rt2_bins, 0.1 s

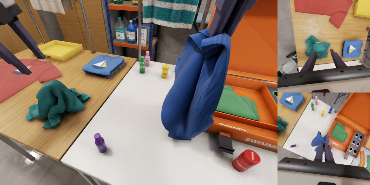R 365 -163 1117, 28 -13 -95, -11 -99 10, 8. L 538 291 982, 19 -9 -98, 94 -26 20, 60. Base. Head -5 42. Camera 153 -7 1178, 74 -7 -67, -9 -100 0

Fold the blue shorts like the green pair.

0 128 128 128 128 128 128 241 128 128 128 128 128 128 135 128 128 128 128 128
